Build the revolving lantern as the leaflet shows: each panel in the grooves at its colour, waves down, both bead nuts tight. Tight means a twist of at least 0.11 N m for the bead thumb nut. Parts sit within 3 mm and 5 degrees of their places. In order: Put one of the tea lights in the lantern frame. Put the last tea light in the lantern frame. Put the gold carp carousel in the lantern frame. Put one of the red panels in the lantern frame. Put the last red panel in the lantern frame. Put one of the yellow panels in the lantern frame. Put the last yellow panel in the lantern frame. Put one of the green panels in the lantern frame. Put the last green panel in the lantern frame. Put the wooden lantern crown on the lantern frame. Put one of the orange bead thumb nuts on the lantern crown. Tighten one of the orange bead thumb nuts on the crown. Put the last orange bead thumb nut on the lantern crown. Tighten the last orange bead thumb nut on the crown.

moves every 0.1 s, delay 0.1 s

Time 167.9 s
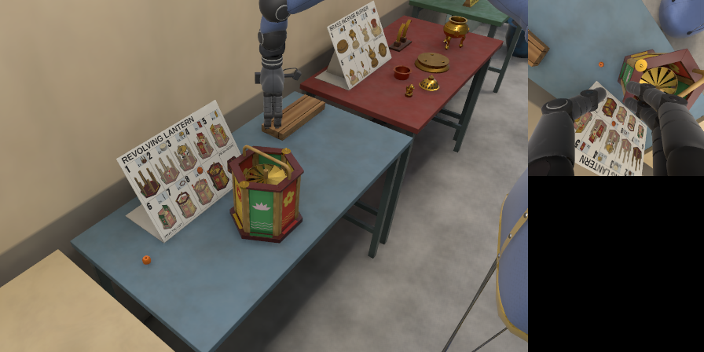C541 R506694546500600499517499402033t500471677i515527679m485527678e607566560

R506540533501479500500m500502500
R503546523502485501500e497532504
R502548512502491501500e495538503
R502548504501496501500e493537501
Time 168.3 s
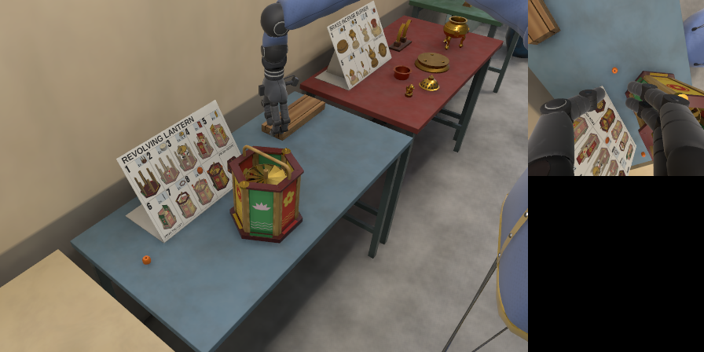C541 R508714558500600500541500409036t500470677i515529679m485528678e606580562

R501549500
R501551498501500501500
R501552498
R500549498
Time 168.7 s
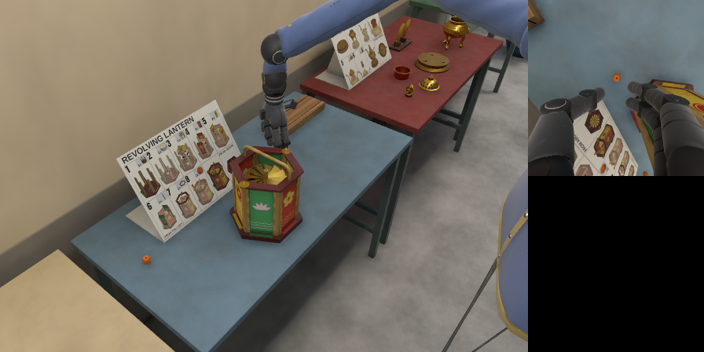C541 R508737559501600500542500409036t500470677i515529679m485529678e602594561

R500539498e487526494
R501527497e491518495
R501516497e493512496
R501510498e494510497
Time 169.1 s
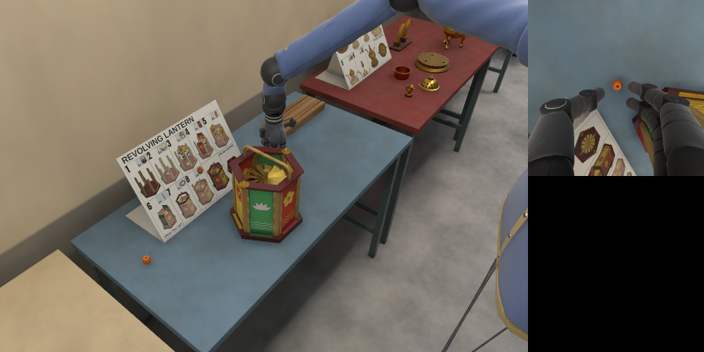C541 R508751558500600500542500409036t500470677i515529679m485529678e598601559

R500505499e496509498
R501503498
R500500499
hold
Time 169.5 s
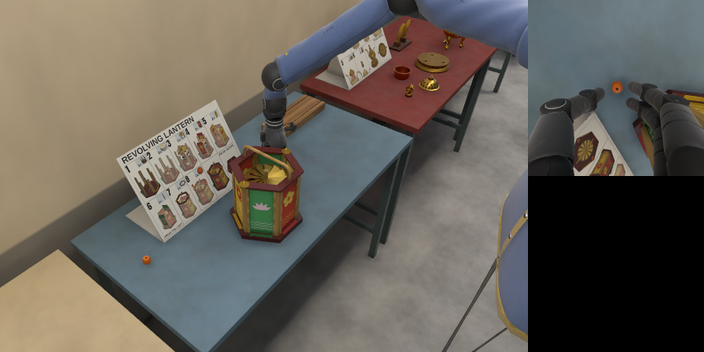C541 R508753559500600500542500409036t500470677i515529679m485529678e598603558

hold
hold
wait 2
R500503499
R500509498
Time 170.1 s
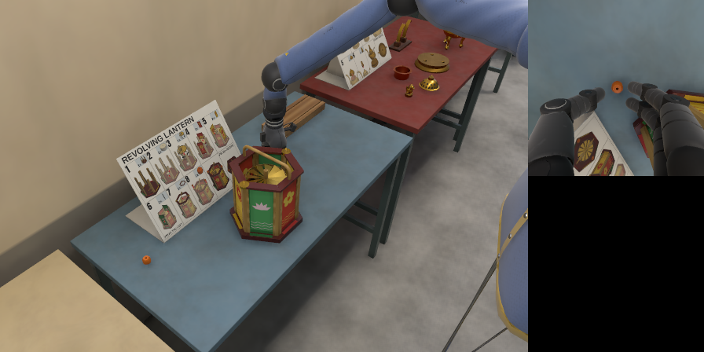C541 R508754559500600500542501409036t500470677i515529679m485529678e597603558

R500513498
R500513499
R500510499500500500500
R500507498t500504500i500495500m500495500
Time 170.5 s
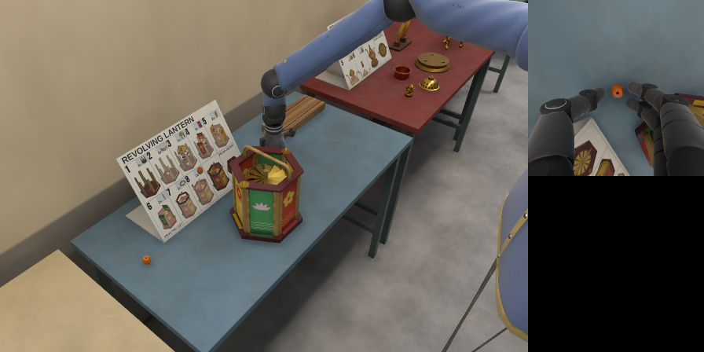C541 R508760558500600500542500409036t500470677i515529679m485529678e596607557

R501503498t500505500i500494500m500494500
Rt500505500i500494500
Rt500505500i500494500m500494500
R500498499t500505500i500494500m500494500
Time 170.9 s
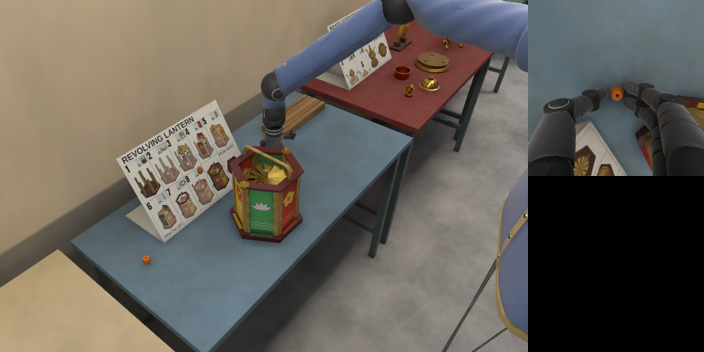C541 R508762558500600500542500409025t500476677i515523679m485523678e596608557

Rt500505500i500494500m500494500
Rt500505500i500494500m500494500
Rt500505500i500494500m500494500
Rt500502499i500498499m500498499
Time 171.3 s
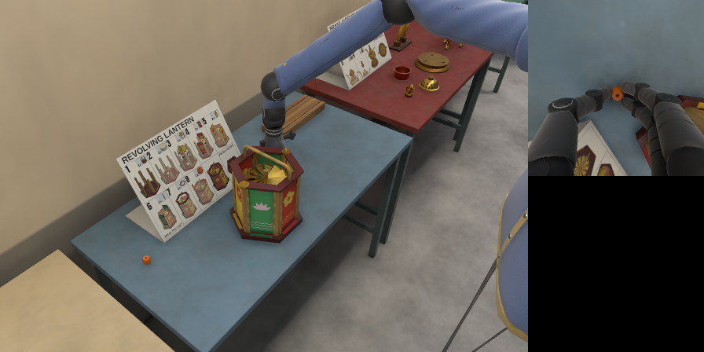C541 R508762558500600500542500409015t500480677i515517679m485517679e595608557

Rt500505498i500496498m500496498
R500497499t500506497i500496497m500495497
R500489499
R501478499t500507497i500495498m500494498
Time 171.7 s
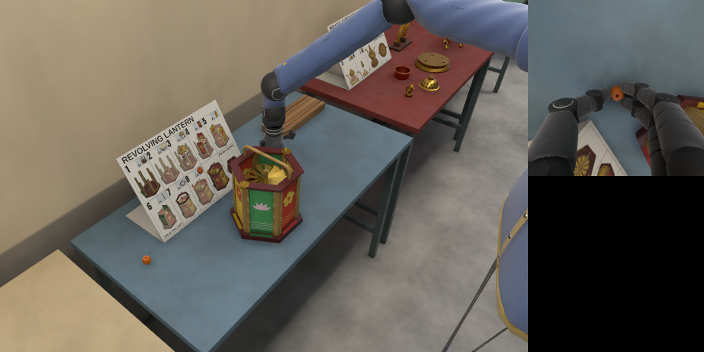C541 R507760558500600500542500409014t500480676i515516678m485517678e596607557

R501464499t500507498
R501453498e506475505
R500447499e505470505
R500445499
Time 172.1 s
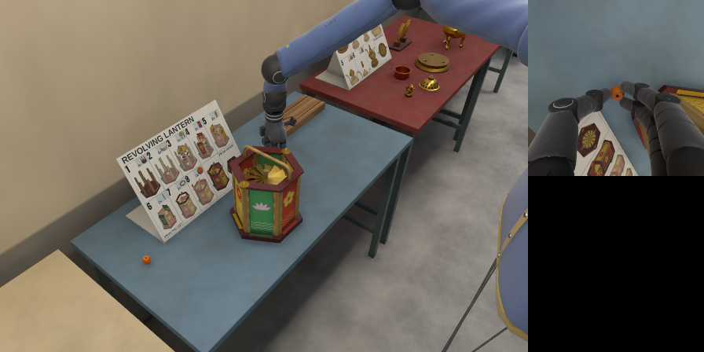C541 R508741558499600501542501409013t500481677i515516678m485517678e601595560

R500444499
R500445498499498499500
R502448495499490499500e504473500
R503452492500482499500e504471499
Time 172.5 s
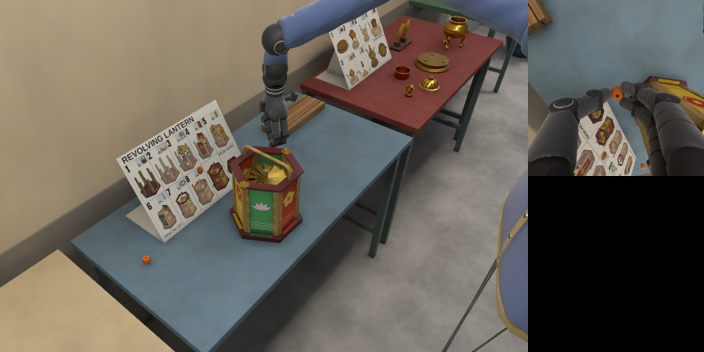C541 R508718558499600500548500412013t500481677i515516678m485517678e607582562

R504461488500475499500e502476498
R505473486500471499500e499481497
R505480486500469499500e500493499
R505484486500469499500e502501501
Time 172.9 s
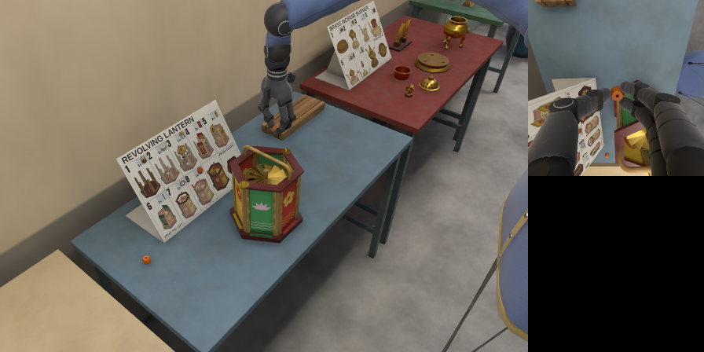C541 R510705553500600500580501440013t500481677i515516678m485517678e609573562

R505488487500469499500
R505488487500469500500
R505489485499469500500
R505491485499469500500
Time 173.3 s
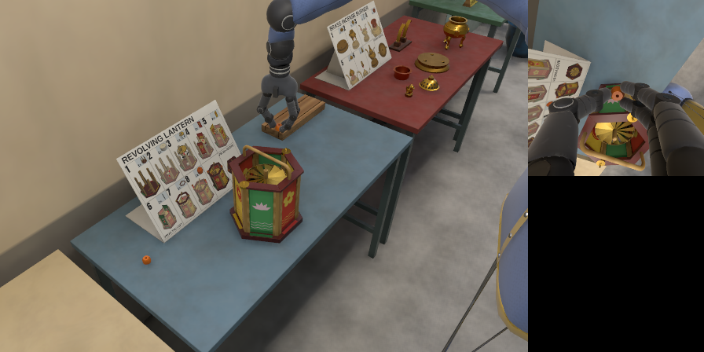C541 R512700547500600500599500484013t500481677i515516678m485517678e611570562

R505492486500469500500
R505492487500470500500i500496499e502501501
R506493486500470499500e503504502
R506494486500469500500e501499500
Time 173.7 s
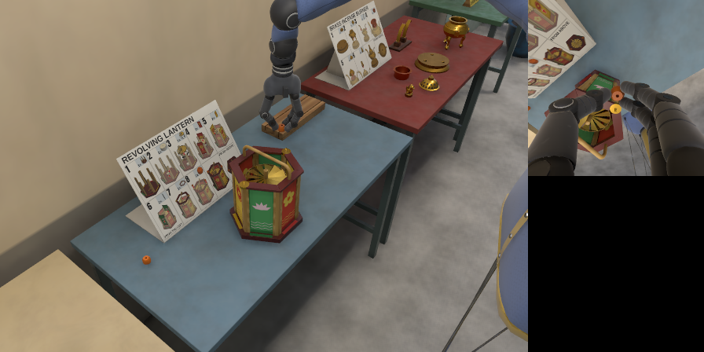C541 R514698542500600500595500531014t500481677i515517678m485517678e612569563

R505493486500469500500
R505492486500469500500
R505492485499469500500
R506493486499469500500
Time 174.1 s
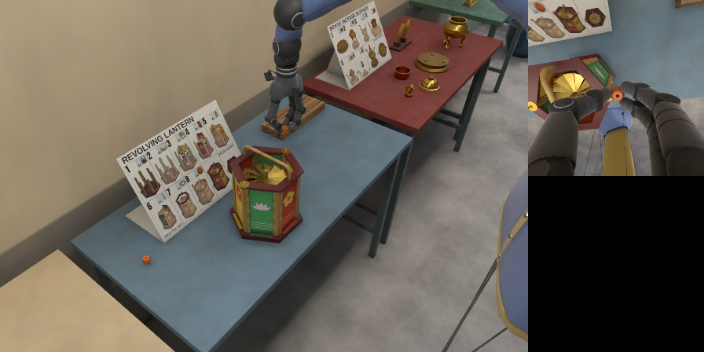C541 R516695536500600500569500572014t500481677i515517678m485517678e613565562

R506494487500469500500e500505501
R505493487500469500500e502505502
R505495486500470500500
R505497486500471500500
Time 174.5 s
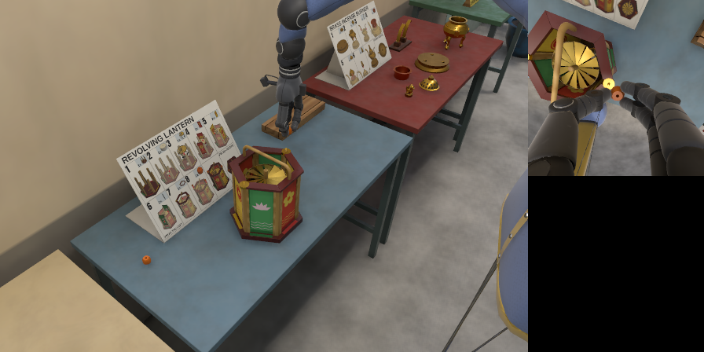C541 R518693531500600500528500596014t500481677i515517678m485517678e613564562

R504501488500475500500
R504505491500481500500
R503507494500489500500
R501506497500495500500
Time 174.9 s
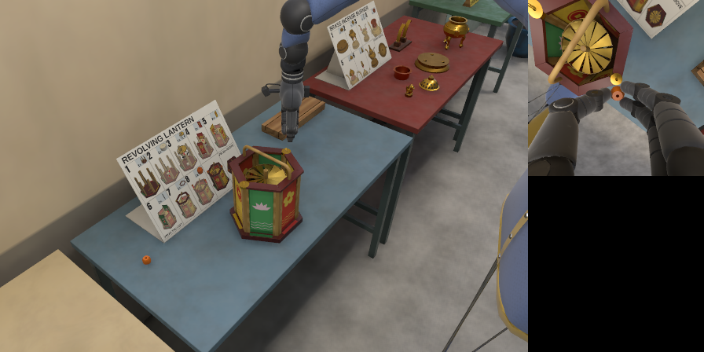C541 R520696527500600500499500600014t500481677i515517678m485517678e612564562

R501504498500498500500
R501502498
hold
R500499498500500500500
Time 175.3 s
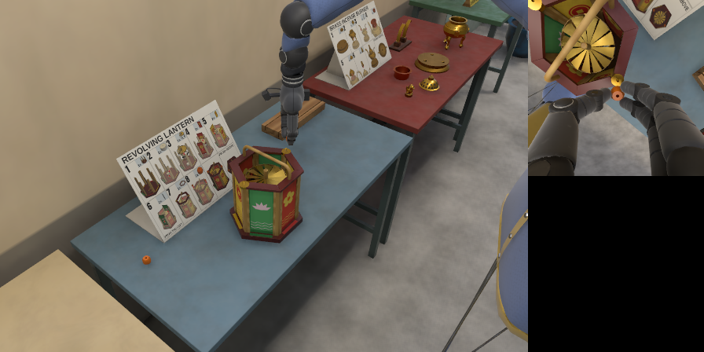C541 R520697527500600500497500600014t500481677i515517678m485517678e612565562

hold
hold
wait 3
R500499499
R499501499
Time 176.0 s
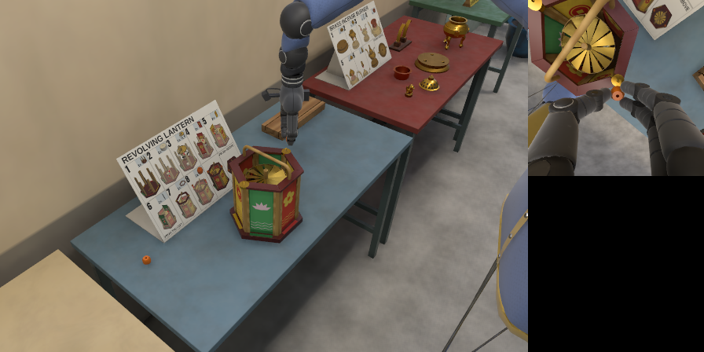C541 R520698527500600500497500600014t500481677i515517678m485517678e612565562

R498503499
R497503499
R497503499501500501500
R498503498
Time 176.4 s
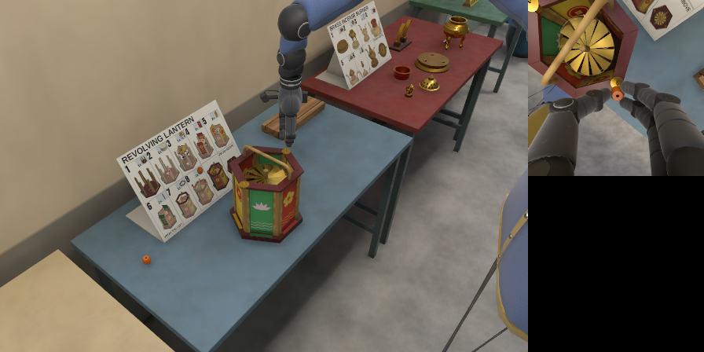C541 R518700527500600500497500600014t500481677i515517678m485517678e610566561

R499503498
R498503499
R498503499
R499503499
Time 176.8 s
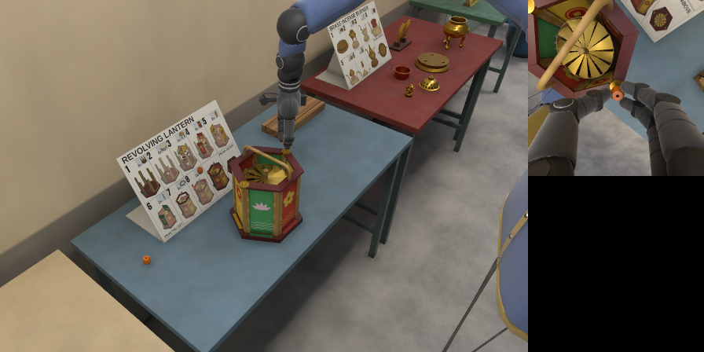C541 R517702527499600500497500600014t500481677i515517678m485517678e609567561

R500503499
R501503499
R501503499
R501503499
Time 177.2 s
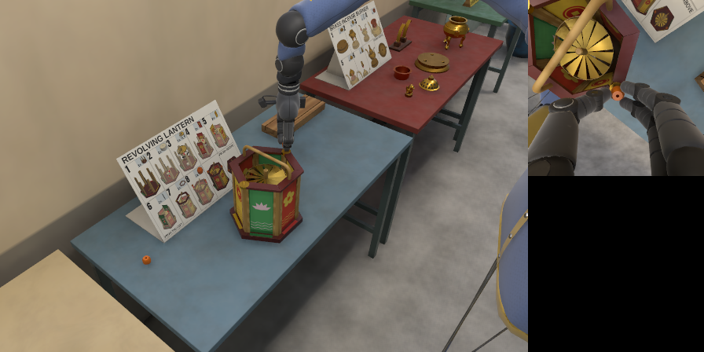C541 R517704527499600500497500600014t500481677i515517678m485517678e608568561

R500503498
R500503498
R501503499
R501503499e497501499
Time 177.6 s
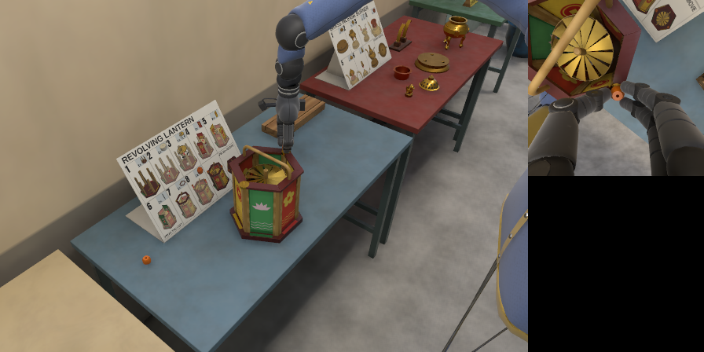C541 R517706527499600500497499600014t500481677i515516678m485517678e608570561

R501498499e499502500
hold
hold
hold
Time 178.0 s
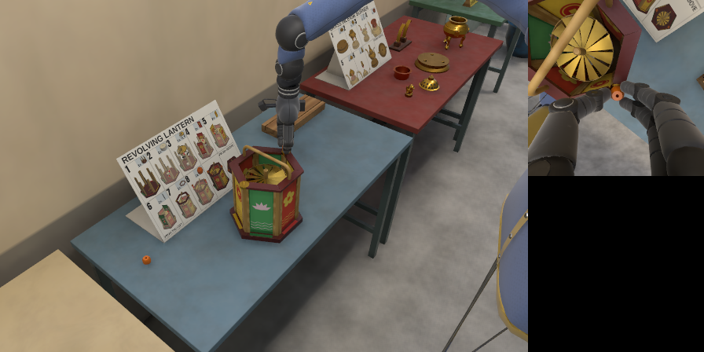C541 R517706527499600501497499600014t500480677i515516678m485517678e608570561

Rt500507497i500497499
hold
R501498499500501500500t500508497m500494498
R501498499500510500500t500509497i500496499m500493498
R500498499500521500500
R500498499500533500500
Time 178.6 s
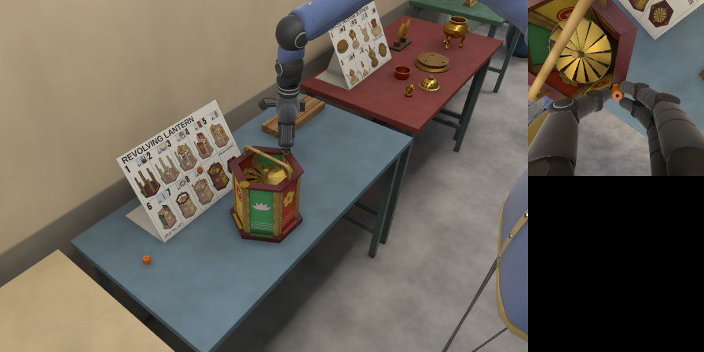C541 R517706527499600500513500599013t500481677i515516678m485517678e608571561

R500498499500543500500
R500498499500547500500e501511502
R500498499500548500500
R500498499500548500500
